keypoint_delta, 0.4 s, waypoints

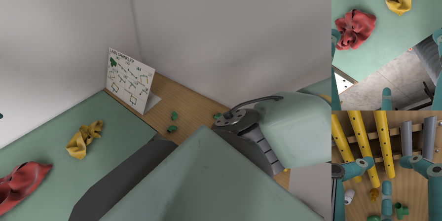R 486 509 154, 3 100 -4, -98 3 -20, 46, tips 0 -31 146, 27 15 146, -27 16 147. L -496 230 105, 0 100 0, 75 0 66, 142, tips 0 82 147, 71 -41 147, -71 -41 147. Base. Head -41 53. Camera 599, 0 79 61, 100 0 0

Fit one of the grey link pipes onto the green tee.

R498501506504499499495500497t500499500i500500500m500500500 L498502507500501498500500498 B498499389
